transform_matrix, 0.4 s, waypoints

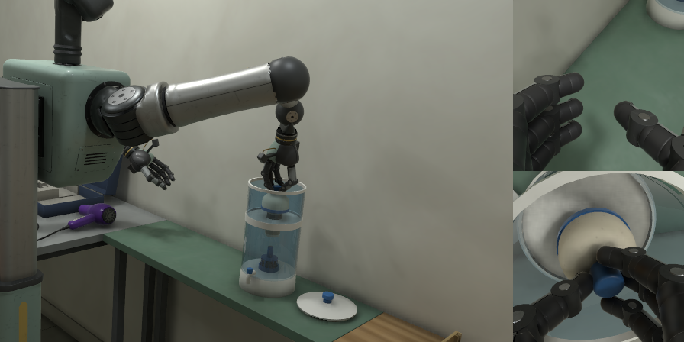R 554 -297 1106, 18 17 -97, 1 98 18, 19, tips 0 -12 143, 23 8 145, 0 25 150, -23 8 144. L 554 200 1003, 38 -71 -60, -88 -47 0, 25, tips 0 22 145, 23 -21 147, 0 -21 146, -23 -21 146. Camera -698 -1248 1506, 75 62 -22, 65 -75 9
right matrix: -0.984 0.006 0.181 0.554 0.038 0.984 0.172 -0.297 -0.177 0.176 -0.968 1.106; gripper: 0.019; thumb: 0.000 -0.012 0.143; index: 0.023 0.008 0.145; middle: 0.000 0.025 0.150; ring: -0.023 0.008 0.144
left matrix: 0.280 -0.882 0.379 0.554 -0.529 -0.471 -0.706 0.200 0.801 -0.003 -0.599 1.003; gripper: 0.025; thumb: 0.000 0.022 0.145; index: 0.023 -0.021 0.147; middle: 0.000 -0.021 0.146; ring: -0.023 -0.021 0.146

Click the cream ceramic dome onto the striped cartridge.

right matrix: -0.983 0.006 0.182 0.554 0.037 0.984 0.171 -0.297 -0.178 0.175 -0.968 1.084; gripper: 0.005; thumb: 0.000 -0.001 0.138; index: 0.023 0.009 0.145; middle: 0.000 0.007 0.145; ring: -0.023 0.009 0.145
left matrix: 0.279 -0.882 0.379 0.553 -0.529 -0.471 -0.706 0.200 0.801 -0.004 -0.598 1.004; gripper: 0.026; ring: -0.023 -0.022 0.146
